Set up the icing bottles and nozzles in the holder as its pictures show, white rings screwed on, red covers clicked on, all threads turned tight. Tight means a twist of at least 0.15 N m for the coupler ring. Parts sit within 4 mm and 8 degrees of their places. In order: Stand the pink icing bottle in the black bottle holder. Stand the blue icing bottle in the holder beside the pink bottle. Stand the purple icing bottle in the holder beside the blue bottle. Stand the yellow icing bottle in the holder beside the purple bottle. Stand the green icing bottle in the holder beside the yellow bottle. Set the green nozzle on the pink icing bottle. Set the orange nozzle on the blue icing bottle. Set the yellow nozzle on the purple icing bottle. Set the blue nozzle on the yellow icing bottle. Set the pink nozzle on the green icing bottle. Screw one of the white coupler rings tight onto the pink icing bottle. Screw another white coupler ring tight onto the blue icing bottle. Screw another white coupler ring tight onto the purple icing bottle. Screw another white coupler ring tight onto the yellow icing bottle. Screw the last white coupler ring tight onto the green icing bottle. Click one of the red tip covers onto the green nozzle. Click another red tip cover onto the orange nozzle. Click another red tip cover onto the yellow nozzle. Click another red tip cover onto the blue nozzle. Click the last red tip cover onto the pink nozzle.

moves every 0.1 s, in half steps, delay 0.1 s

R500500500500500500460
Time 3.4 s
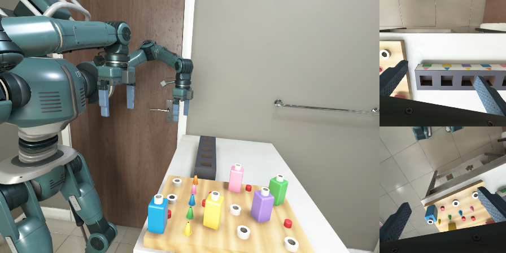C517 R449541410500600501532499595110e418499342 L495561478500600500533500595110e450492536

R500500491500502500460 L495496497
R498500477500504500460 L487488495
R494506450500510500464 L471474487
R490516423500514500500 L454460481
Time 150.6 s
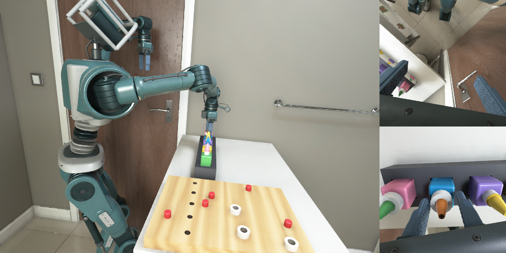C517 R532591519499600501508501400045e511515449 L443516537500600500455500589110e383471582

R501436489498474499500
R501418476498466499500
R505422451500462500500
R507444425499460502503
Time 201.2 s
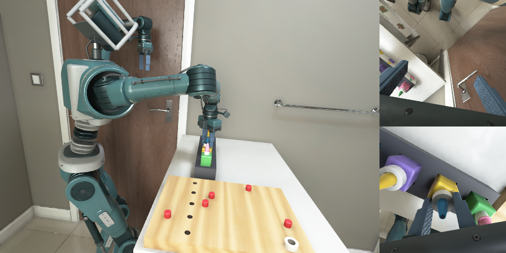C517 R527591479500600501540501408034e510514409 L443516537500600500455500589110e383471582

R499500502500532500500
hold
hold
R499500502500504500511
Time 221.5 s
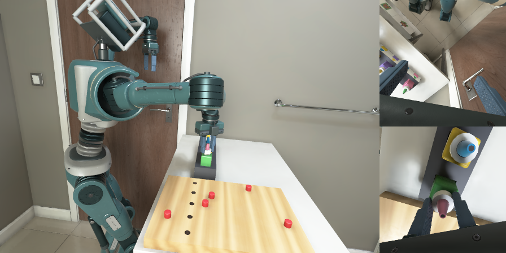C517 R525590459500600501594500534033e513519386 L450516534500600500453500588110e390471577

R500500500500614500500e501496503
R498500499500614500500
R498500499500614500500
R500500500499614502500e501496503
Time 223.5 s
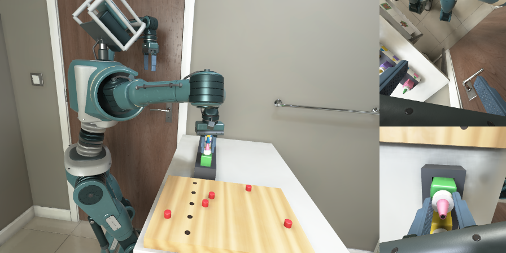C517 R525591459500600501401500483039e513517387 L450516534500600500453500588110e390471577

hold
R500500500500492500500
R500500500500454500500
R500500500500412500500
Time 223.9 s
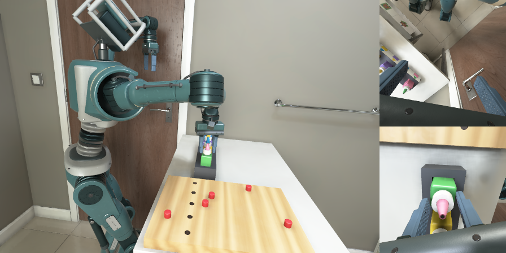C517 R525591459500600501403500478044e513518387 L450516534500600500453500588110e390471577

R500500500500390500500
R500500500500386500500e500500500
R500500500500384500500
R500500500500384500500
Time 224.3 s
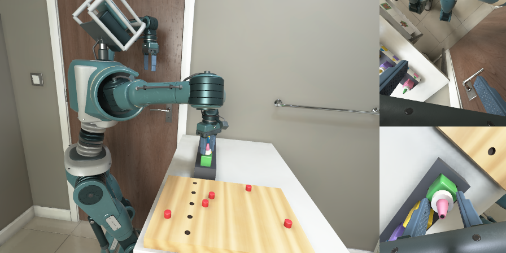C517 R525591459499600501447501415044e513518387 L450516534500600500453500588110e390471577

R500500500500386500500
R500500500500386500500e500498500
R500500500500386500500
R500500500500384500500
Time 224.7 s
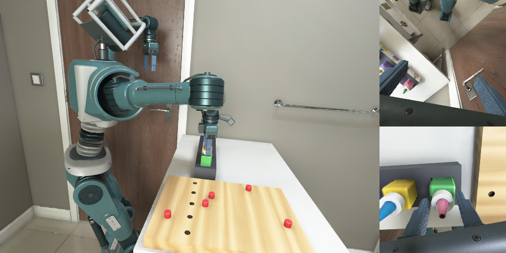C517 R525591459499600501527501404044e513519386 L450516534500600500453500588110e390471577

R500500500500384500500
R500500500500384500500e500498500
R500500500500386500500
R500500500500386500500
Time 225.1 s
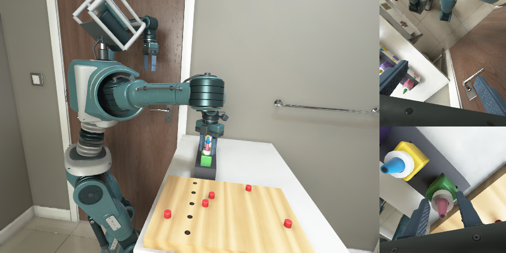C517 R525591459499600501589501455044e513519387 L450516534500600500453500588110e390471577

R500500500500384500500
R500500500500384500500e499498497
R500500500500386500500
R500500500500386500500
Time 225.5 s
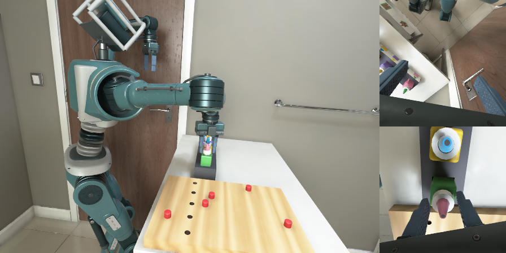C517 R525591459500600501593500536044e513520386 L450516534500600500453500588110e390471577

R500500500500386500500
R500500500500386500500e500500500
R500500500500384500500
R500500500500384500500
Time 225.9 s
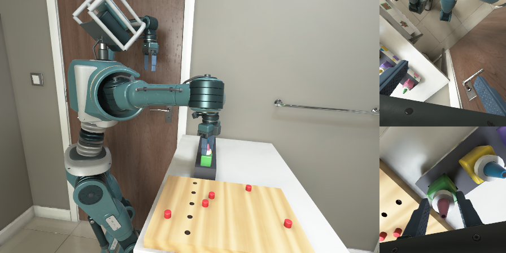C517 R525591459500600501536499593044e513520386 L450516534500600500453500588110e390471577

R500500500500384500500e500500500
R500500500500386500500
R500500500500386500500
R500500500500392500500
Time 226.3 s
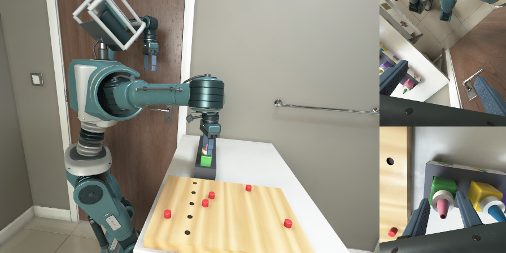C517 R525591459500600501455499589044e513521386 L450516534500600500453500588110e390471577

R500500500500430500500e500494504
hold
hold
R500500500500500500478
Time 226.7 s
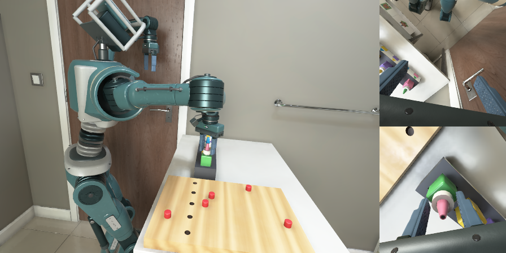C517 R525591459500600501423499564044e513520386 L450516534500600500453500588110e390472577

hold
hold
hold
R500500500500508500500
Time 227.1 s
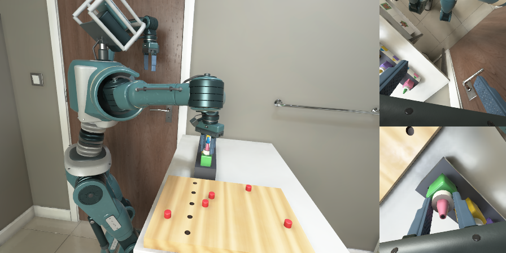C517 R525591459500600502423499564033e513520386 L450516534500600500453500588110e390471577

R500500500500546500500
R500500500500588500500
R500500500500610500500
R500500500500616500500e501496503
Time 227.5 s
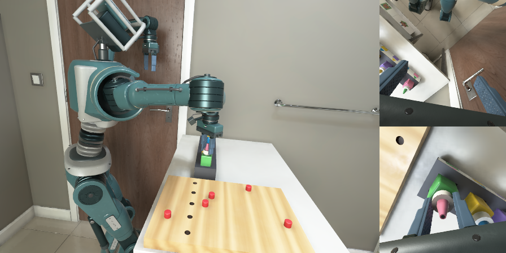C517 R525591459500600502456498590033e513521386 L450516534500600500453500588110e390471577

R500500500500616500500
R500500500499614502500
R501500498499614502500e500498500
R501500498500616500500
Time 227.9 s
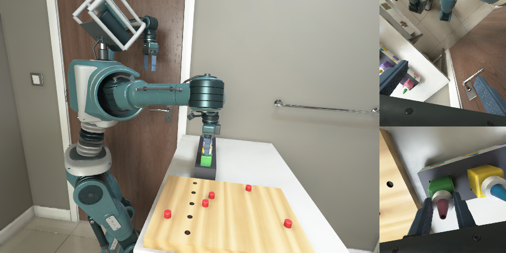C517 R525591459499600501537499593033e513520386 L450516534500600500453500588110e390471577

R498500499500616500500
R498500499500616500500e500498500
R500500500500614500500
R500500500500614500500e500490504
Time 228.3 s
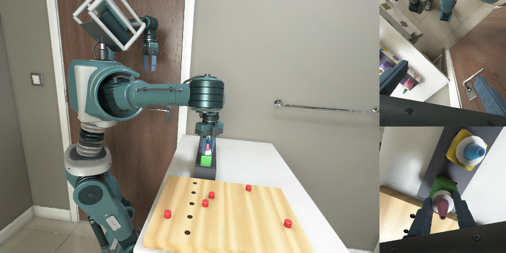C517 R525591459500600501594500535033e513520386 L450516534500600500453500588110e390471577

R500500500500614500500
R500500500500616500500
R498500499500620500500
R498500499500618500500
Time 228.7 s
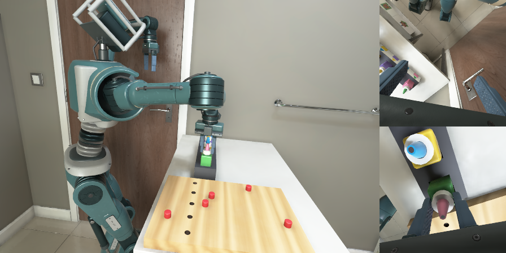C517 R525591459500600501594501465034e513519387 L450516534500600500453500588110e390472577

R500500500500618500500e500494500
R500500500500614500500
R502500501500574500500
R500500500500530500500
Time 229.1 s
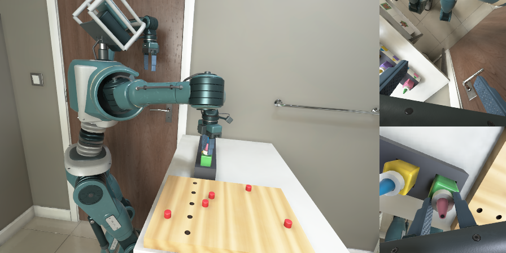C517 R525591459499600501533501406034e513519387 L450516534500600500453500588110e390471577

hold
R500500500500504500500
R500500500500504500511
hold
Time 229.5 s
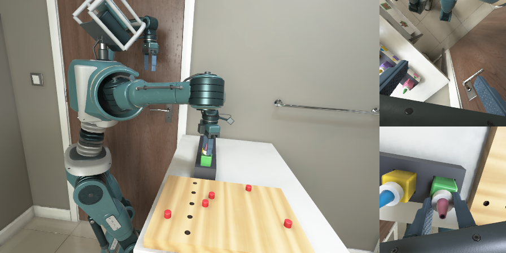C517 R525591459499600501528501404033e513519387 L450516534500600500453500588110e390471577

hold
hold
R500496500
R500484500500494500500
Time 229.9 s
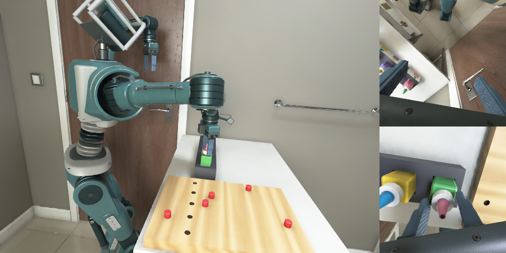C517 R525591459499600501527501404044e513519387 L450516534500600500453500588110e390471577

R504468497500488500500
R514446487500480500500
R529434474500474500500
R549448453500468500500
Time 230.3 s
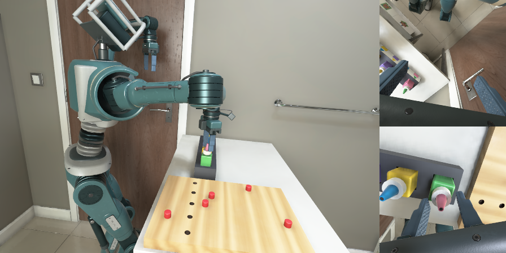C517 R527583458500600501537501407044e511517383 L450516534500600500453500588110e390471577

R569474436500464500500e475504465
R578498427498464499500
R578514427498464499491
R577528429500464500500
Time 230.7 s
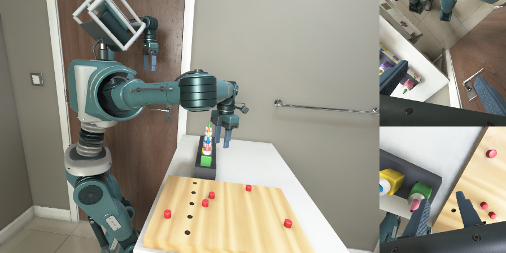C517 R539578447500600501556501417044e507518378 L450516534500600500453500588110e390471577

R574538430500462500500
R570550435498462499500
R563562443498462499500
R550576456500464500500
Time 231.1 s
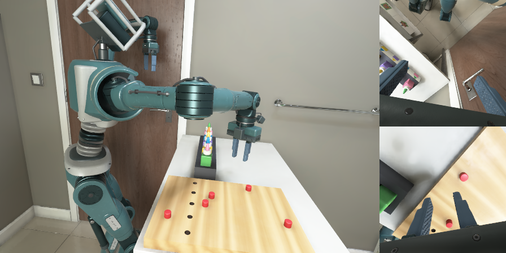C517 R555585432500600501576501435035e506522375 L450516534500600500453500588110e390471577

R534584468501466498500e509514509
R518570482501474498500
R507546495501484498500
R502522501500492500500
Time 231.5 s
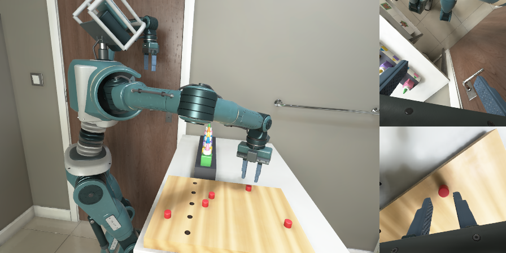C517 R563602425500600502590501456035e508526378 L450516533500600500453500588110e390471577

hold
hold
hold
R498512499
R498526499
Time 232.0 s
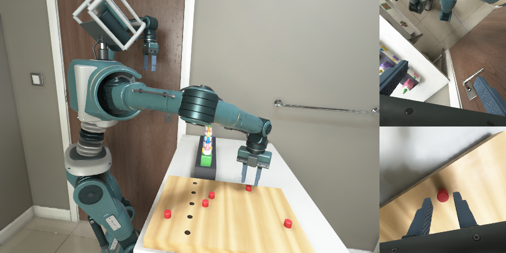C517 R564604425500600502591501458035e508526378 L450516534500600500453500588110e390471577

R500532500
R502526501499500497500
R500514500
hold
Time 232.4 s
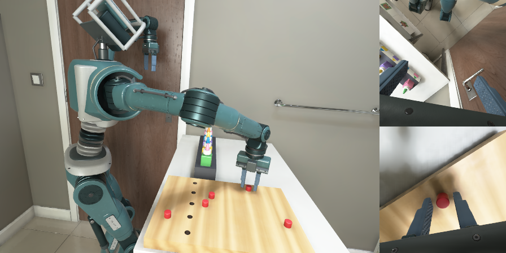C517 R564610425501600501591500457035e509528379 L450516534500600500453500588110e390471577

hold
R500500500500500500474
hold
hold
